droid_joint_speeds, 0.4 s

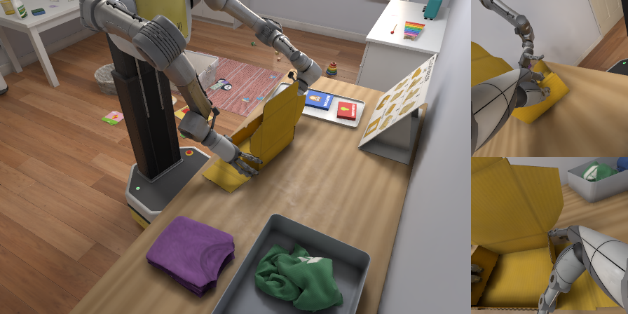R joints 95 30 -137 114 165 48 33, 556 -53 812, 1 75 -66, 95 -21 -23, 104, tips 6 -40 114, 43 129 126, 6 148 124, -12 144 108. L joints 24 47 -30 101 98 -71 -68, 529 213 799, 0 -24 -97, 12 96 -24, 7, tips 26 -85 117, 30 -109 131, 6 -107 141, -18 -103 134. Torso joints 750. Base. Camera 1130 -756 1633, -48 55 -68, 75 66 0

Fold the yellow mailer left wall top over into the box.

[0.00, 0.00, 0.00, 0.00, 0.00, 0.00, 0.00, 0.00, 0.000, 0.000, 0.000, 0.000, 0.000, 0.000, 0.000, 0.000, 0.000, 0.000, 0.000, 0.000, 0.00, 0.00, 0.00, 0.00, 0.00, 0.00, 0.00, 0.75, -0.004, 0.010, 0.013, 0.014, -0.109, -0.020, -0.001, -0.095, -0.028, -0.012, -0.095, -0.021, 0.000, 0.000, 0.000, 0.000]
